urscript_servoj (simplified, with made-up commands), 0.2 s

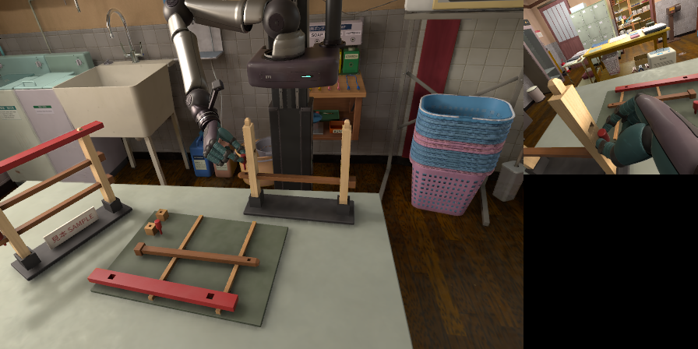R joints 96 84 49 119 41 15 -87, 421 -66 161, 18 81 -56, 98 -19 5, 0, tips 22 32 124, 22 59 125, 5 36 72, -10 40 66, -21 39 60. Torso joints 825. Base. Camera 1118 176 590, -81 -22 -55, -21 97 -8
servoj([1.6730, 1.4725, 0.8627, 2.0840, 0.7179, 0.2571, -1.5201])
rq_move(255)
set_thumb([0.022, 0.032, 0.124])
set_index([0.022, 0.059, 0.125])
set_middle([0.005, 0.036, 0.072])
set_ring([-0.010, 0.040, 0.066])
set_little([-0.021, 0.039, 0.060])
set_torso([0.825])
set_base([0.000, 0.000, 0.0000])

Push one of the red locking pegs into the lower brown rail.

servoj([1.6725, 1.4748, 0.8622, 2.0835, 0.7166, 0.2530, -1.5226])
set_thumb([0.022, 0.035, 0.123])
set_index([0.021, 0.055, 0.124])
set_middle([0.005, 0.035, 0.073])
set_ring([-0.010, 0.040, 0.067])
set_base([0.000, 0.000, 0.0001])
